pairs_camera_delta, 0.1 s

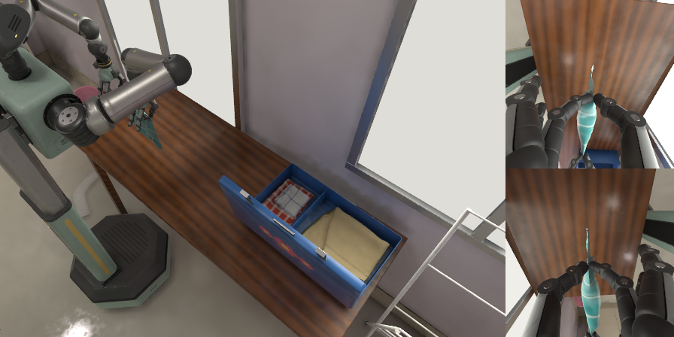R -455 -230 1651, -3 58 81, -64 61 -46, 0, tips 0 -11 145, 23 78 145, 0 6 147, -23 86 142. L -622 -351 1737, 8 64 76, 65 -61 45, 0, tips 0 15 144, 23 -78 145, 0 -2 146, -23 -77 145. Base. Camera 1452, 0 -60 -80

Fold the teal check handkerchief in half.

R: position x=+0 y=+0 z=+0 rotation rx=-0.1 ry=+0.1 rz=+0.0 thumb thumb_x=+0 thumb_y=+14 thumb_z=-7 index index_x=+0 index_y=+1 index_z=-1 middle middle_x=+0 middle_y=-22 middle_z=-12 ring ring_x=+0 ring_y=+2 ring_z=-2 | L: position x=-1 y=+0 z=+1 rotation rx=+0.4 ry=+0.0 rz=+0.0 thumb thumb_x=+0 thumb_y=-12 thumb_z=-5 index index_x=+0 index_y=+0 index_z=+0 middle middle_x=+0 middle_y=+18 middle_z=-10 ring ring_x=+0 ring_y=-1 ring_z=+0 | base forward=+0 left=+0 turn_left=+0.0
